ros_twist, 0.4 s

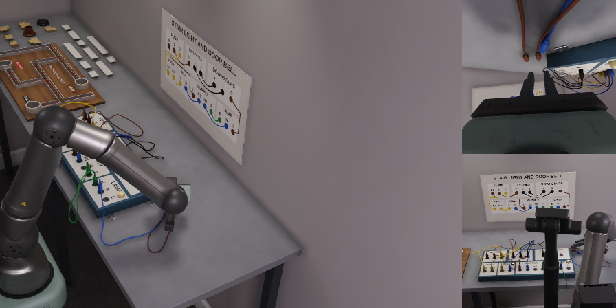R 495 -32 57, 38 76 -53, -89 45 0, 20. Base. Camera -151 -1177 1168, 49 64 -59, 83 -55 9

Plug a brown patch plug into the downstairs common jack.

twist: {linear: {x: 0.003, y: 0.012, z: -0.061}, angular: {x: 0.00, y: 0.00, z: 0.00}}
gripper: {position: 0.020}
cmd_vel: {linear: {x: 0.000, y: 0.000}, angular: {z: 0.000}}
